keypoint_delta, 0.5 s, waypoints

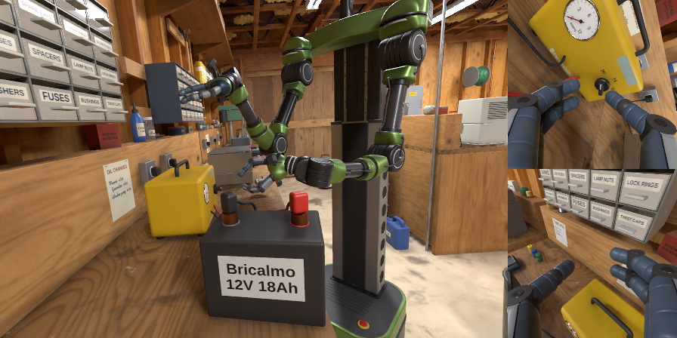R -183 -81 733, -70 27 -66, -71 -12 70, 42, tips 0 -30 145, 12 29 146, -12 29 147. L -43 186 768, -93 35 9, -24 -79 57, 30, tips 0 24 146, 12 -23 146, -12 -23 146. Camera 1194, -1 19 98, 100 7 0

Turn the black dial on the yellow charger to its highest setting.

R499500500498500503504501497t500500500i500500500m500500500 L494531522502465529489481531t500500500i500500500m500500500
